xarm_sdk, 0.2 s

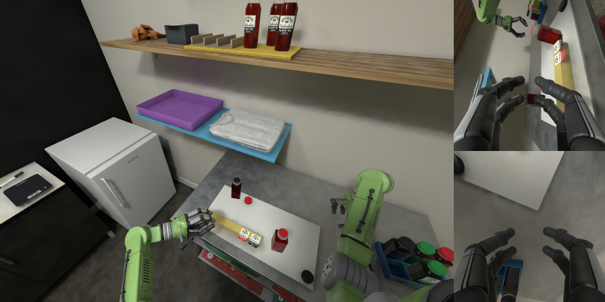R 454 -499 153, 3 -4 -100, 99 -11 3, 46, tips 18 -31 147, 18 31 146, -18 31 147, -18 -31 146. L 455 55 173, 33 -93 -19, -26 11 -96, 15, tips 19 16 147, 18 -15 147, -18 -15 147, -18 15 146. Base. Camera 118 -4 824, 76 -2 -65, -3 -100 0
right.set_servo_cartesian([454.0, -498.7, 152.9, 178.2, 2.2, 83.7])
right.set_gripper_position(308)
right.move_thumb(18.0, -30.9, 146.6)
right.move_index(18.4, 30.8, 146.4)
right.move_middle(-18.4, 30.9, 146.5)
right.move_ring(-18.4, -31.2, 146.4)
left.set_servo_cartesian([454.5, 55.3, 173.1, -101.3, -11.6, -158.2])
left.set_gripper_position(101)
left.move_thumb(18.6, 15.6, 146.9)
left.move_index(18.4, -15.4, 146.8)
left.move_middle(-18.4, -15.5, 146.7)
left.move_ring(-18.4, 15.4, 146.5)
base.move(0.0, 0.0, 0.0)

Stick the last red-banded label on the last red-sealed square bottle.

right.set_servo_cartesian([483.9, -439.8, 142.2, 178.8, 2.5, 109.2])
right.set_gripper_position(307)
right.move_thumb(18.0, -31.0, 146.5)
right.move_index(18.4, 30.9, 146.3)
right.move_middle(-18.4, 31.0, 146.5)
right.move_ring(-18.4, -31.3, 146.4)
left.set_servo_cartesian([432.5, 25.9, 153.4, -100.6, -10.9, -161.3])
left.move_thumb(18.6, 14.9, 146.9)
left.move_index(18.4, -15.3, 146.8)
left.move_middle(-18.4, -15.4, 146.8)
base.move(0.1, 0.0, 0.0)
